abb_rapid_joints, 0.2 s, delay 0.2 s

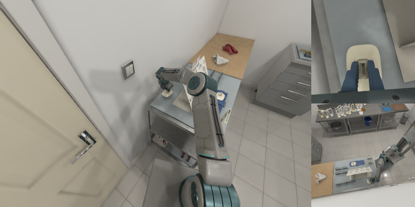R joints -9 63 36 65 -64 59 -92, 728 252 94, 36 -19 -91, -48 -88 0, 15. Torso joints 598. Base. Camera 0 170 746, 64 16 -75, 25 -97 0
MoveAbsJ [-8.9,63.1,36.1,64.9,-63.7,58.6,-91.7], vmax, fine, tool0;
g_MoveTo 15.2;
Set_torso [597.7];
Set_base [0.0,0.0,0.0];

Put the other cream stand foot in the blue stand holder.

MoveAbsJ [-2.9,47.3,38.7,89.0,-62.7,55.1,-83.4], vmax, fine, tool0;
g_MoveTo 9.7;
